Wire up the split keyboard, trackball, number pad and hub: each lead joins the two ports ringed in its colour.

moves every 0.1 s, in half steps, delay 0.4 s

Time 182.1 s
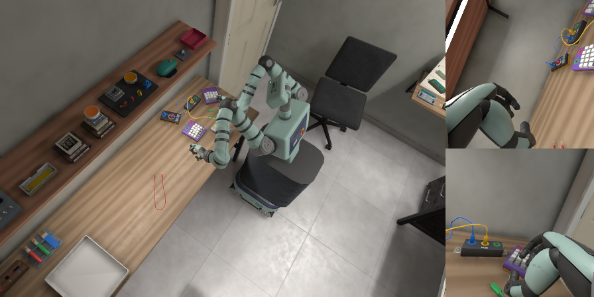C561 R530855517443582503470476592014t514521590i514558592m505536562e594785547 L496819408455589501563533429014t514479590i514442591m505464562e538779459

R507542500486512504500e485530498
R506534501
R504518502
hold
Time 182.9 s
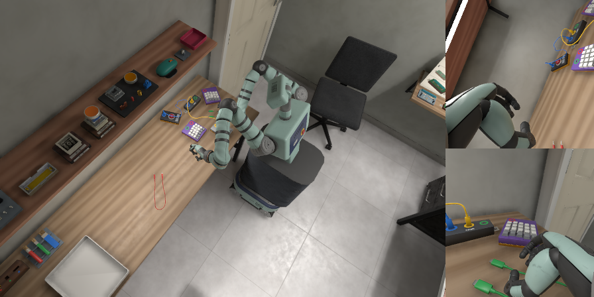C561 R531871518438578497496500600014t514521590i514558592m505536562e588796548 L496819408455589501563533429014t514479590i514442591m505464562e538778459

R479512508i500497499
R473518510i500498500
R470522512500498500500t500502500i500498500e491520496
R471524511500496500500t500500501i500500501e489520490
R475524509500496500500t500501499i500498499e490524495
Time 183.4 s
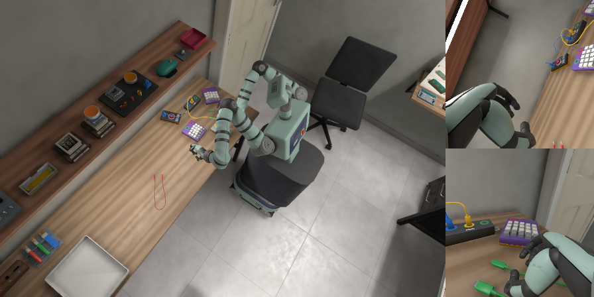C561 R530872519438579497496500600013t514522590i514558591m505536562e588797548 L496819408455589501563533429014t514479590i514442591m505464562e538778459

R484520505t500499500i500501500e494520501
R495516503i500500499
R501508502i500501500
R501504502t500502501i500498501
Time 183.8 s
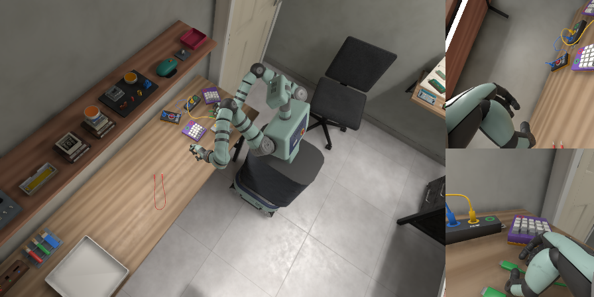C561 R523878521439579497494500600011t514523591i514556592m505536562e586801547 L496819408455589501563533429014t514479590i514442591m505464562e538779459

Rt499504501i500496501
hold
Rt499504500i500496500
R502506499499500503500i500496501
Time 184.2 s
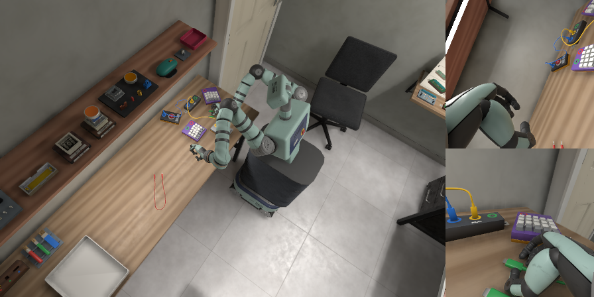C561 R521880522438579496494500600010t515523590i515556591m505536562e585804547 L497819408455589501563533429014t514479590i514442591m505464562e538778459

Ri500496501
Rt499497500i500496501
Ri500496500
R502504499t499500499i500499499
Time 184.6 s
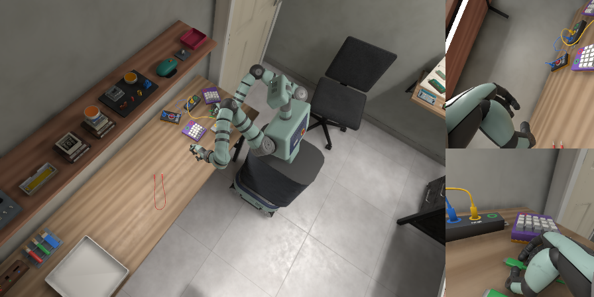C561 R521880522438578496494500600006t516526590i515552591m505536562e585804547 L496819408455589501563533429014t514479590i514442591m505464562e538779459

R501498497t500504499i501497499m500500498
R502490496t500507498i501495498m500500497
R502478499t500507498i501494498
R503466501t500505498i500496498m500500497
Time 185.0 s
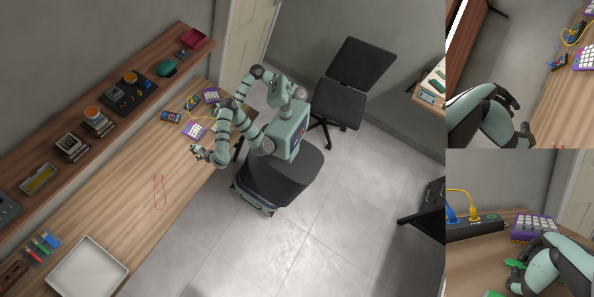C561 R521880522437578496494500600005t515525590i515549591m505536562e585804547 L496819409455589501563533429014t514479590i514442591m505464562e538779459

R506458501t500502499i500498499m500500497
R506458501
R503472501m500500497
Rt500503499i500497499
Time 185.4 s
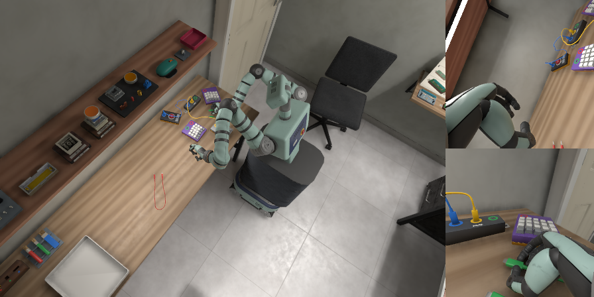C561 R521878522438578496494500600003t515528590i516549591m505536559e586803547 L496819408455589501563533429014t514479590i514442591m505464562e538779459

hold
hold
R503474505t501504499i501496498m500501499
R503450512500496500500t500506498i501494497
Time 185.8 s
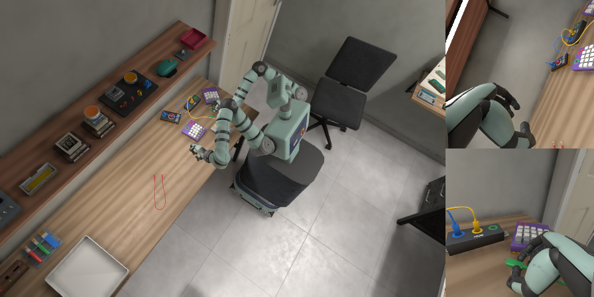C561 R521871522438578496493500600003t515527590i515549591m505537556e588798548 L496819408455589501563533429014t514479590i514442591m505464562e538778459

R502444518506486494500m500501498
R498446520510474486500
R496454519512468485500t501506498
R493462519512468485500
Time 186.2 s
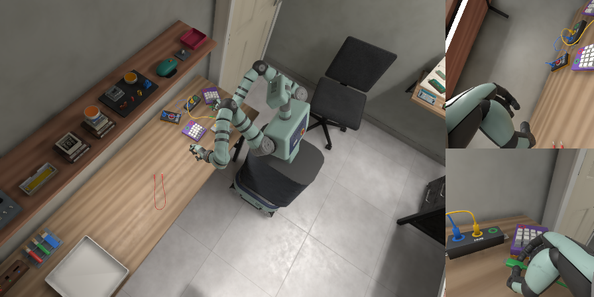C561 R521868522438578496493500600003t515528590i515549591m505537555e588796548 L496819408455589501563533429014t514479590i514442591m505464562e538779459

R492470517512468485500
R491472515513468487500
R492476514514466489500
R492478514515466490500
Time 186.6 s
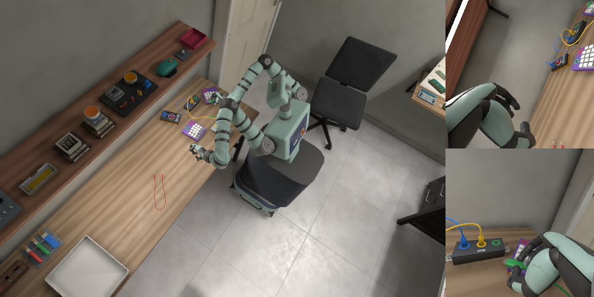C561 R520858526446584490473494596003t515528590i515549591m505538553e595789554 L496819408455589501563533429014t514479590i514442591m505464562e538778459

R490482514515468490500
R490484514515468490500
R490484514516468492500
R490486511517468494500
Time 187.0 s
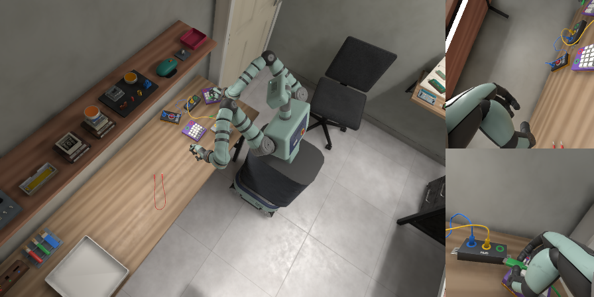C561 R518853529458590487449488585003t515528590i515549591m505538553e599786559 L496819408455589501563533429014t514479590i514442591m505464562e538778459

R490488511517468494500
R490490511517468494500
R489490509518468496500
R489490509520468497500
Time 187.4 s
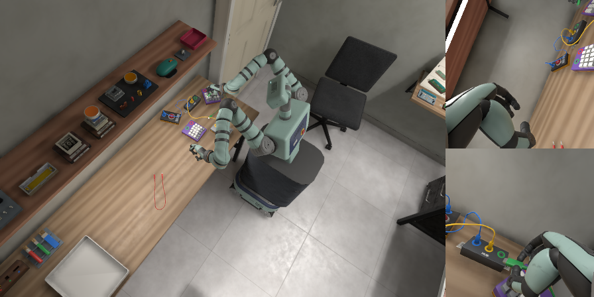C561 R515850532468594490429483568003t515528590i515549591m505538553e602785562 L496819408455589501563533429014t514479590i514442591m505464562e538779459

R489492509520468497500
R489494509520468497500
R489496509521468499500
R491496508522468501500
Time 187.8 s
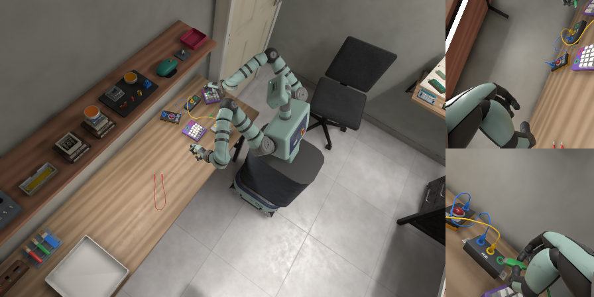C561 R513848535473596496414478546003t515528590i515549591m505538553e604785564 L496819408455589501563533429014t514479590i514442591m505464562e538778459

R491496508520470502500
R490496506520470502500
R490498506522470501500
R490500506523470502500
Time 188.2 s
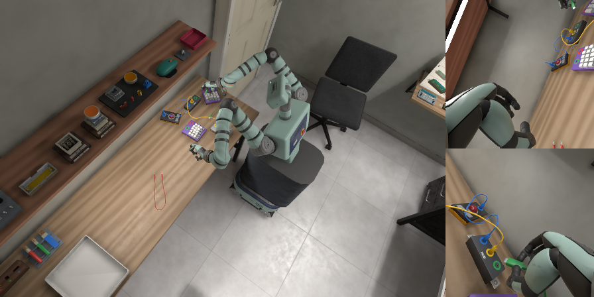C561 R510848537475597505405474519003t515528590i515549591m505538553e604786565 L496819408455589501563533429014t514479590i514442591m505464562e538778459

R490502506522470505500
R490502506522470505500
R490502506524470504500
R489504505525472506500
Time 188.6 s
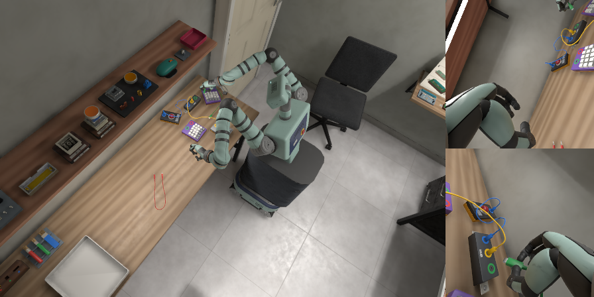C561 R507848539472595515404473493003t515528590i515549591m505538553e604786566 L496819408455589501563533429014t514479590i514442591m505464562e538778459

R489504505523472507500
R489506505523472507500
R489508505524472508500
R490510504524474508500
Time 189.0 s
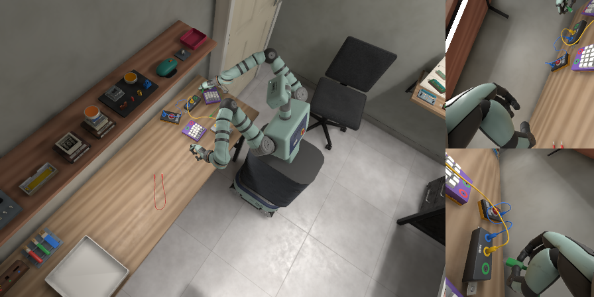C561 R503849540464590525410474466003t515528590i515549591m505538553e603788566 L496819408455589501563533429014t514479590i514442591m505464562e538778459

R490512504524474508500
R488512503525474510500
R488516503525474510500
R489518502525474510500
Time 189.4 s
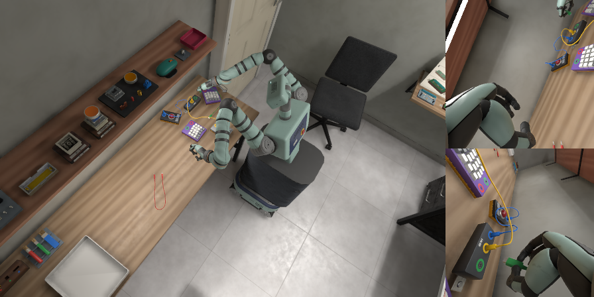C561 R500851541453583532421477443003t515528590i515549591m505538553e602790566 L496819408455589501563533429014t514479590i514442591m505464562e538778459

R488520500524476511500
R487524499522478512500
R490526499514486508500t500507497i502493497
R492522498507494503500i501493497
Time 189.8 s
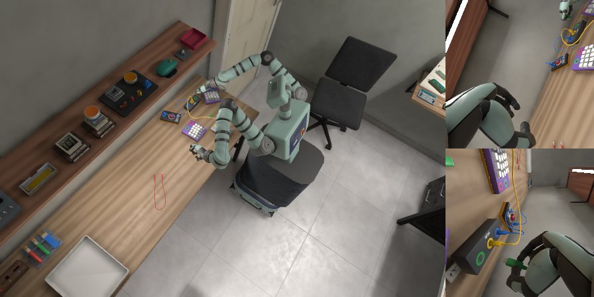C561 R496854542441572536436485425003t515528590i515549591m505538553e600794567 L496819408455589501563533429014t514479590i514442591m505464562e538778459

R496510498
hold
hold
hold
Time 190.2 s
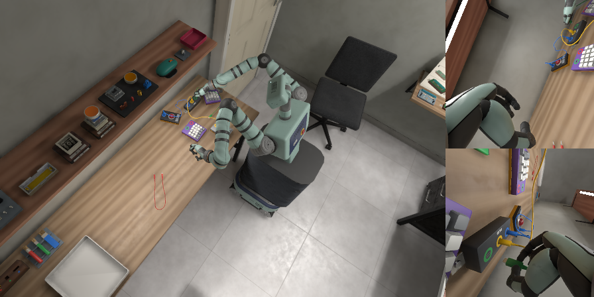C561 R492860542432563537447492415003t515528590i516549592m505538553e597802569 L496819409455589501563533429014t514479590i514442591m505464562e538778459

hold
hold
hold
hold
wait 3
